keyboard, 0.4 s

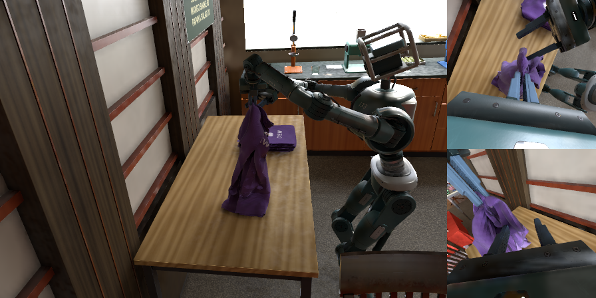R 88 585 1526, -74 35 -58, -62 0 79, 52. L 88 530 1441, -1 90 43, 100 0 1, 8. Base. Camera 1811, -3 46 89, 100 7 0

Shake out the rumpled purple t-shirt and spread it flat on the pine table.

R> a18 f8 s14 L> x1
